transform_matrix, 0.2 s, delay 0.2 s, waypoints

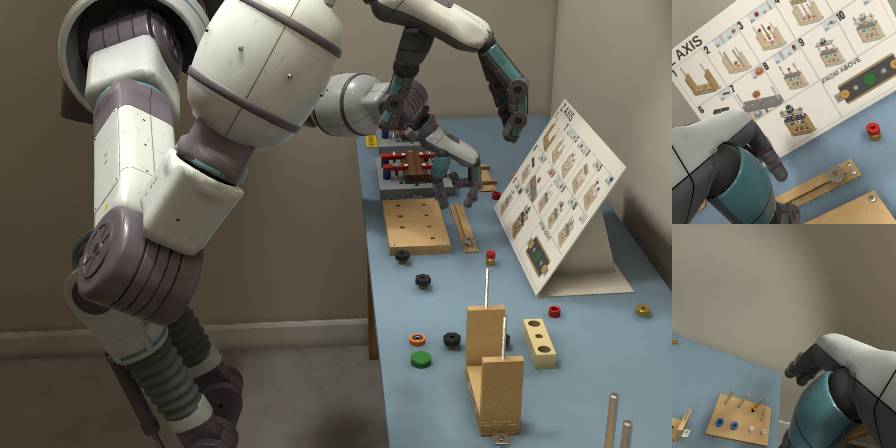R 470 -601 1352, 1 0 -100, 96 -26 1, 119, tips 21 -14 152, 30 130 154, 6 130 155. L 602 231 882, -1 -1 -100, -100 -6 1, 17, tips 21 -32 153, 23 -84 154, 9 -54 93. Base. Camera 331 -1613 1696, 0 91 -42, 100 -2 -3
right matrix: 0.263 0.965 0.010 0.470 0.965 -0.263 0.004 -0.601 0.007 0.008 -1.000 1.352; gripper: 0.119; thumb: 0.021 -0.014 0.152; index: 0.030 0.130 0.154; middle: 0.006 0.130 0.155
left matrix: 0.060 -0.998 -0.012 0.602 -0.998 -0.060 -0.008 0.231 0.007 0.012 -1.000 0.882; gripper: 0.017; thumb: 0.021 -0.032 0.153; index: 0.023 -0.084 0.154; middle: 0.009 -0.054 0.093
base: 0.000 0.000 0.000

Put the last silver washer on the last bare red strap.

right matrix: 0.262 0.965 0.020 0.470 0.965 -0.262 0.007 -0.601 0.012 0.018 -1.000 1.352
left matrix: 0.342 -0.940 -0.011 0.624 -0.940 -0.342 -0.002 0.172 -0.002 0.011 -1.000 0.861; index: 0.022 -0.084 0.155
